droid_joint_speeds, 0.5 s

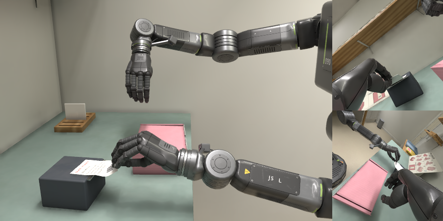R joints 79 16 -57 47 95 -89 -69, 588 -93 982, 0 0 -100, -11 99 0, 26, tips 15 26 124, 21 67 125, 4 68 125, -12 68 121, -27 70 109. L joints 7 4 -4 97 -45 -4 48, 590 200 902, 88 -2 -47, -47 1 -88, 0, tips 15 -42 123, 21 -52 126, 4 -54 125, -13 -49 121, -28 -50 109. Torso joints 306. Base. Camera 405 804 1200, 12 -95 -28, -99 -13 -1

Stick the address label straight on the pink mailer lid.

[0.00, 0.00, 0.00, -0.01, 0.00, 0.00, 0.00, 0.72, 0.000, 0.000, 0.000, 0.000, 0.000, 0.000, 0.000, 0.000, 0.000, 0.000, 0.000, 0.000, 0.000, 0.000, 0.000, -0.24, 0.27, -0.17, 0.56, 0.19, -0.38, -0.01, 1.00, 0.000, 0.000, 0.000, -0.001, 0.002, 0.001, 0.000, 0.000, 0.000, 0.000, 0.000, 0.000, 0.000, 0.000, 0.000, 0.000, 0.000, 0.000, 0.000]
